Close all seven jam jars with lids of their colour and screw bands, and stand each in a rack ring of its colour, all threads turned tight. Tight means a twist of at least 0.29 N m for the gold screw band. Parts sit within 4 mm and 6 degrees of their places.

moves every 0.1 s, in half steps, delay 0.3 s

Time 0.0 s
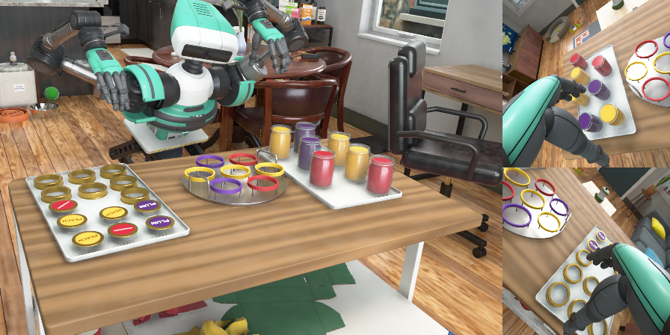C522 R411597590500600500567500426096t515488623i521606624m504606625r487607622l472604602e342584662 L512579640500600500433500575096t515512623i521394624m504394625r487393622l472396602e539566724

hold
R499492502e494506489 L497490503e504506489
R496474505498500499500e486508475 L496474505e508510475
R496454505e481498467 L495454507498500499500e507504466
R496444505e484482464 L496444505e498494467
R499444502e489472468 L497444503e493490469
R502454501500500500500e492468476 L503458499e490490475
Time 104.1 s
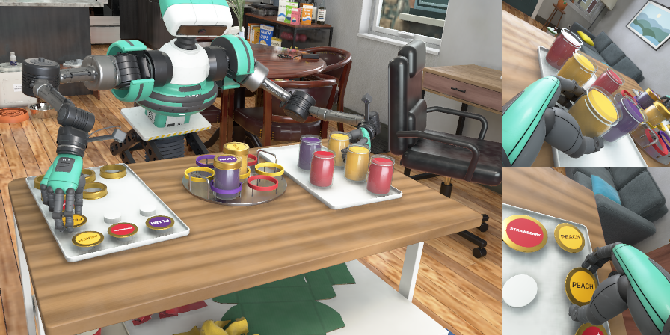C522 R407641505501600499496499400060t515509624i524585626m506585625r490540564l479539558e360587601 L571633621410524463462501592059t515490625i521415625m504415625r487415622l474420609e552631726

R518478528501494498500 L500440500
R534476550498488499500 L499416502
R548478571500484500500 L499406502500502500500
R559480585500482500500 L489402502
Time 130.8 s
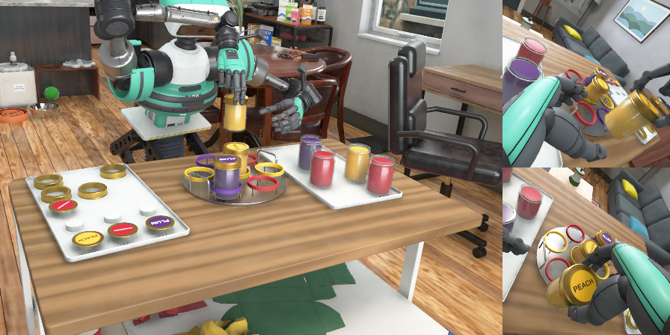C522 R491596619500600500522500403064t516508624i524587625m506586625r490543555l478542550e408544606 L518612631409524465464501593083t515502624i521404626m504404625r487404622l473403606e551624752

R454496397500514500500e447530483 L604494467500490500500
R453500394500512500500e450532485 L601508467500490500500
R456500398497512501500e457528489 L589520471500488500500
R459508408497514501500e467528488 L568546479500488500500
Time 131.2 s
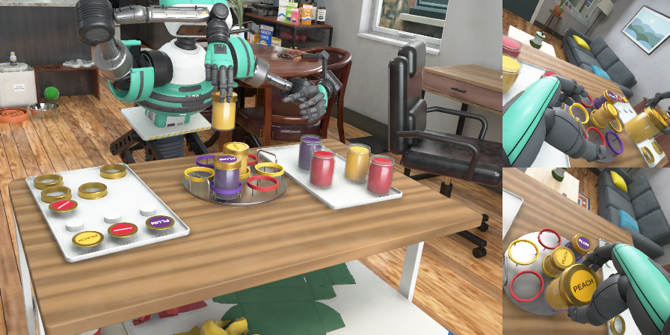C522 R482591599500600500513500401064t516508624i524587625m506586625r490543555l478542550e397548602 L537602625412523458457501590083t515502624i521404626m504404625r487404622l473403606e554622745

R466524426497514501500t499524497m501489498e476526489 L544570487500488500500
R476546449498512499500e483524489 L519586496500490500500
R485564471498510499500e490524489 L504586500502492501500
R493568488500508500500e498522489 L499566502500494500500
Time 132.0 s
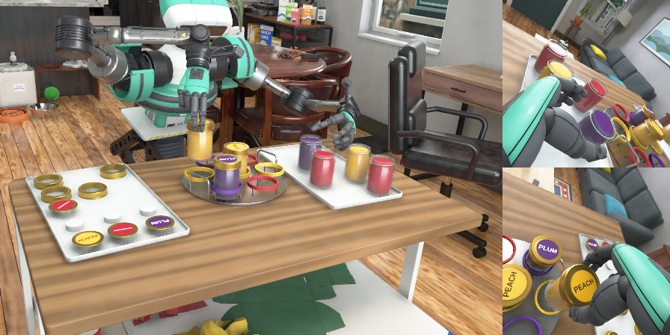C522 R470604571500600499497499400064t514508624i524587625m506587625r490543555l478542550e385560597 L558622617418523448446500584083t515502624i521404626m504404625r487404622l473403606e552630739

L499500502
hold
hold
hold
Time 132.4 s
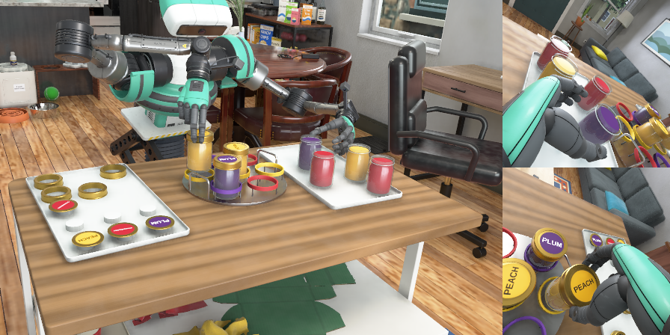C522 R470610571500600500496500400064t514508624i524587625m506587625r490543555l478542550e386561596 L558624618419523447445500584083t515502624i521404626m504404625r487404622l473403606e551631739

hold
hold
R499496502t503524497i498487499
hold
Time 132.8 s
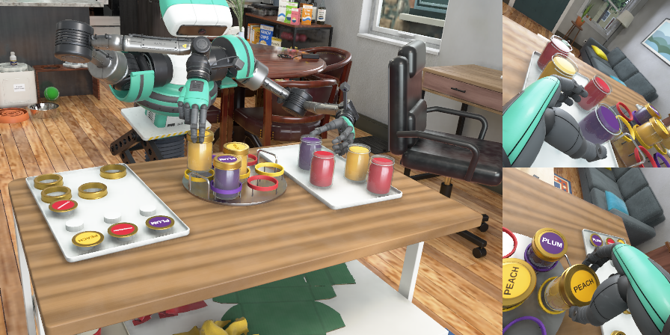C522 R470610571500600500496500400064t515508624i524587625m506586625r490543555l478542550e386561596 L558624618419523447445500584083t515502624i521404626m504404625r487404622l473403606e551631740

hold
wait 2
R499500502
R500504500
R500508500
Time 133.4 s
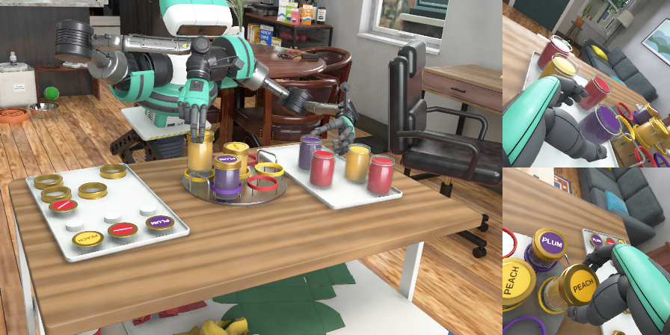C522 R470610571500600500496500400064t516508624i524587625m506586625r490543555l478542550e386561596 L558624618419523447445500584083t515502624i521404626m504404625r487404622l473403606e551631740

R500508500498498499500
R500508500
R500508500
R499508502
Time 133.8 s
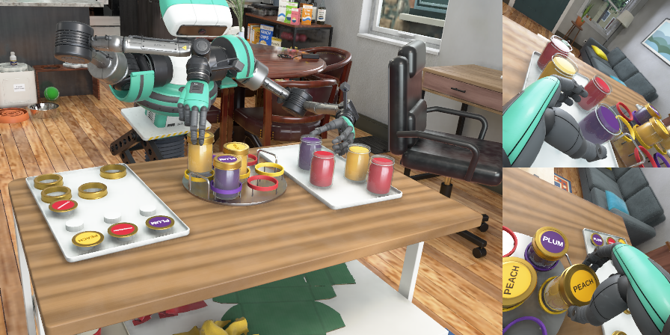C522 R470611571500600500496500400064t516508624i524587625m506586625r490543555l478542550e386562596 L558624618419523447445500584083t515502624i521404626m504404625r487404622l473403606e551631740

R499508502
R499506502
R499506502
R499506502
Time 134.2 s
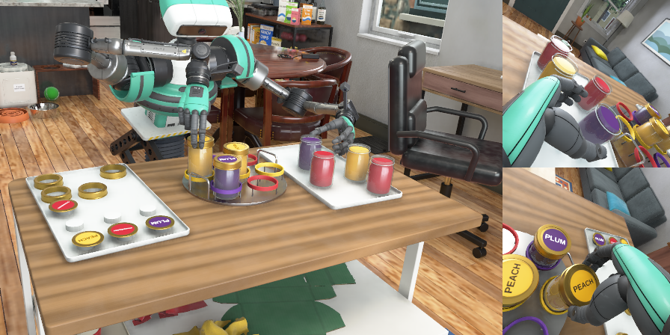C522 R470614571500600499497499400064t516508624i524587625m506586625r490543555l478542550e385563595 L558624618419523447445500584083t515502624i521404626m504404625r487404622l473403606e551631740

R500508500t500524497
R500508500
R499508502
R499506502
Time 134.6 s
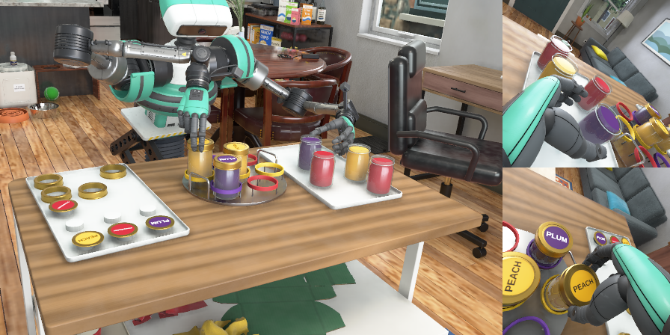C522 R470616571500600499497499400064t516508624i524587625m506586625r490543555l478542550e385563595 L558624618419523447445500584083t515502624i521404626m504404625r487404622l473403606e551631740

R499506502
R500506500
R500508500
R500508500
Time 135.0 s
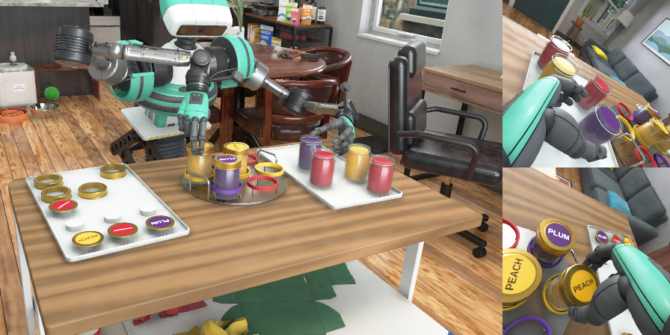C522 R470618571500600499497499400064t516508624i524587625m506586625r490543555l478542550e386564595 L558624618419523447445500584083t515502624i521404626m504404625r487404622l473403606e551631740

R499506502
hold
hold
hold
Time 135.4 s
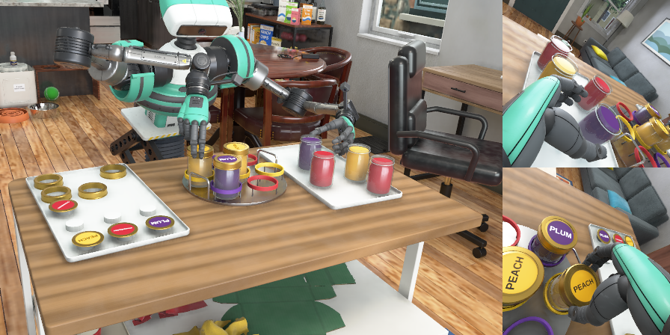C522 R470620570500600499497499400064t516508624i524587625m506586625r490543555l478542550e386565594 L558624618419523447445500584083t515502624i521404626m504404625r487404622l473403606e551631740

R499502502t501515499i499492500m501493499
Rt500502500i500499500m500499500
Rt500499500i500501500m500501500
Rt500498500i500501500m500501500
Rt500498500i500501500m500502500
Rt500497500i500502500m500502500
Rt500493500i499507500m500507500r500498502l500499502
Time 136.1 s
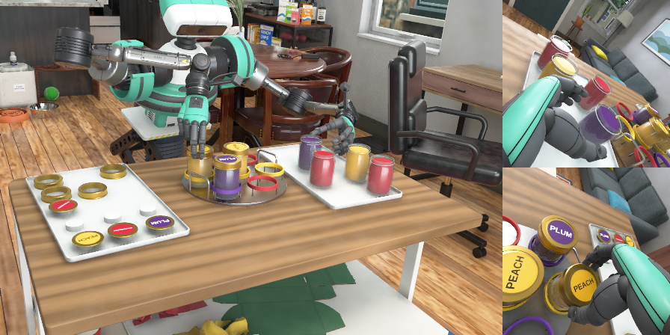C522 R470621571500600499497499400067t516506624i524589625m506588625r490543555l478542550e386565594 L558624618419523447445500584083t515502624i521404626m504404625r487404622l473403606e551631740

Rm500506500r500499503l500499503
Rt499496500i500502500m500503500r500498507l501498506 L500498500
Rt499499500i500498500l501499503
Rm500499500
Rt500501500r500500502l501499503
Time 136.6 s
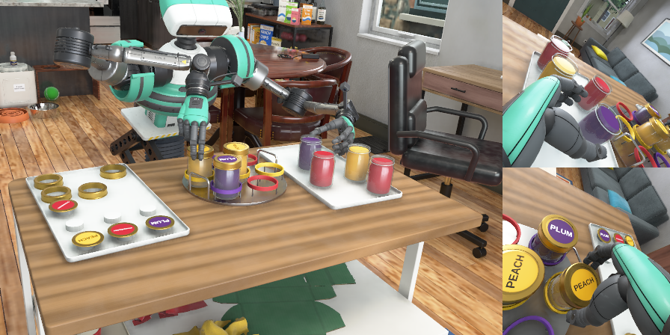C522 R470621571500600499497499400080t516500624i524596625m506594625r490541557l478541552e386565594 L558624618419523447445500584083t515502624i521404626m504404625r487404622l473403606e551631740

Rr500500502
Rr500500502
Rr500500502l500500502
hold
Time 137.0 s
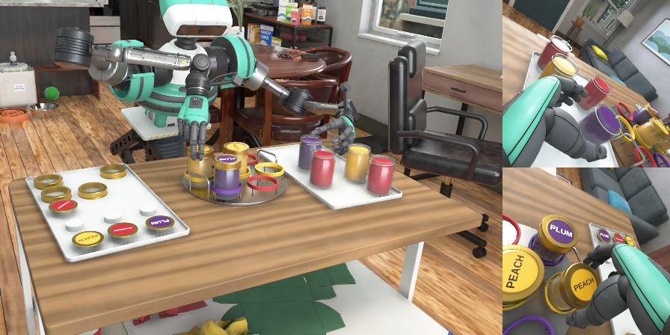C522 R470621571500600499497499400079t515499624i524594625m506594625r490540563l479539557e386565594 L558624618419523447445500584083t515502624i521404626m504404625r487404622l473403606e551631740

R500492500r500500501e500490504 L493502496
R500482500t500502500i500497500m500498500 L486508489501500498500
R496468488500502500500t500503500i500498500 L474518481
R492458471500504500500t500510501i500494501m500495500r500500499l500500499 L465526473
R484462443500506500500t500501500i500499500m500499500r500500501l501500500 L459532471500502500500
